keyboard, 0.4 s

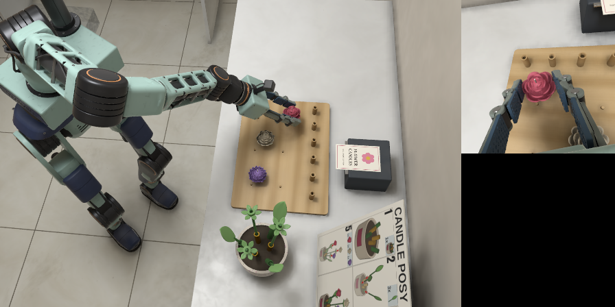R 92 1095 735, 71 69 12, 16 0 -99, 49. Camera 1162, -6 87 48, 100 7 0

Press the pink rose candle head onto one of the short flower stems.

> a32 r47 s55 k3 e5 l1 x9
